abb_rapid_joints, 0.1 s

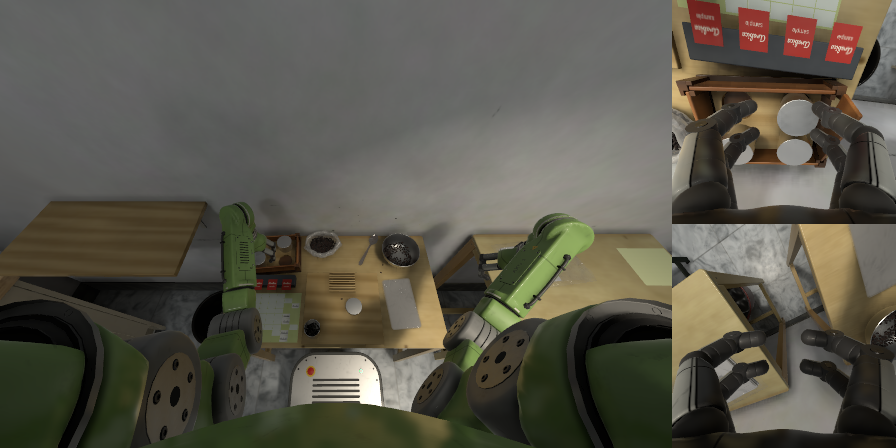R joints 46 -10 56 68 117 151 7, 368 -493 189, 0 0 -100, 43 90 0, 34, tips 18 -25 131, 18 25 131, -18 25 130, -18 -25 130. L joints 12 1 27 75 134 129 37, 492 284 86, 0 0 -100, -9 100 0, 60, tips 18 38 147, 18 -38 147, -18 -38 147, -18 41 147. Torso joints 769. Base. Head 0 55. Camera 106 0 855, 57 0 -82, 0 -100 0
T_ROB_R: MoveAbsJ [46.2,-9.9,56.2,67.8,117.4,151.4,6.5], vmax, fine, tool0;
T_ROB_R: g_MoveTo 34.0;
T_ROB_R: Set_thumb [18.5,-25.0,130.9];
T_ROB_R: Set_index [18.4,24.9,130.8];
T_ROB_R: Set_middle [-18.4,25.0,130.4];
T_ROB_R: Set_ring [-18.4,-25.3,130.4];
T_ROB_L: MoveAbsJ [11.9,0.9,26.8,75.4,133.6,128.9,37.1], vmax, fine, tool0;
T_ROB_L: g_MoveTo 60.3;
T_ROB_L: Set_thumb [18.5,38.4,146.8];
T_ROB_L: Set_index [18.4,-38.0,146.7];
T_ROB_L: Set_middle [-18.4,-37.9,147.0];
T_ROB_L: Set_ring [-18.4,41.1,146.9];
Set_torso [768.9];
Set_base [0.0,0.0,0.0];
Set_head [-0.1,55.0];

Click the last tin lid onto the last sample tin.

T_ROB_R: g_MoveTo 34.2;
T_ROB_R: Set_index [18.4,25.2,130.9];
T_ROB_R: Set_middle [-18.4,25.2,130.5];
T_ROB_R: Set_ring [-18.4,-25.5,130.5];
T_ROB_L: MoveAbsJ [5.4,-5.6,29.1,81.5,131.2,132.5,40.2], vmax, fine, tool0;
T_ROB_L: g_MoveTo 60.5;
T_ROB_L: Set_thumb [17.8,38.8,147.2];
T_ROB_L: Set_index [18.4,-38.2,146.6];
T_ROB_L: Set_middle [-18.4,-38.0,147.0];
T_ROB_L: Set_ring [-18.4,38.8,147.0];
Set_base [0.0,-0.1,0.0];
